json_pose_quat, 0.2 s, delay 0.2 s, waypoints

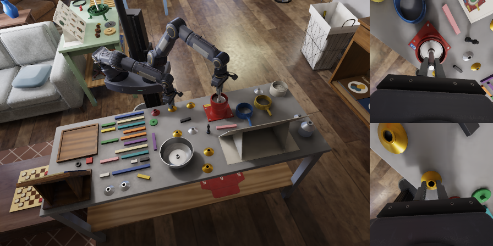R 311 325 29, 0 0 -100, 97 -26 0, 26. L 319 639 192, 0 0 -100, 87 -50 0, 15. Base. Camera 1309 656 1151, -60 -15 -78, -15 99 -8
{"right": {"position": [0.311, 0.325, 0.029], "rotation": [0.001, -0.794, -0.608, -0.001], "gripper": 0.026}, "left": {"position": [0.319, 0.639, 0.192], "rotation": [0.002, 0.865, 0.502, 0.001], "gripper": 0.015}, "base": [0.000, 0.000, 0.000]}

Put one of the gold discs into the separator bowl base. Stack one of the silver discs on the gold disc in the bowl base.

{"right": {"position": [0.311, 0.325, 0.030], "gripper": 0.000}, "left": {"position": [0.320, 0.639, 0.191], "rotation": [-0.001, 0.867, 0.498, 0.000], "gripper": 0.036}}
